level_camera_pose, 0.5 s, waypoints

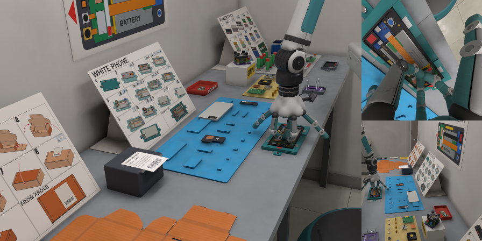R 298 558 1112, 0 100 -1, -47 -1 -89, 0, tips 0 -6 132, 111 -36 131, 6 5 133, -7 5 133, -111 -36 131. Base. Camera 576, -2 39 92, 100 6 0
R575639528500600499453499411000t500500500i500500500m500500500r500500500l500500500 B500500500

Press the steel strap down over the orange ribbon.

R575642528500600500453500411000t500502499i491503507m496498498r504498498l509503507
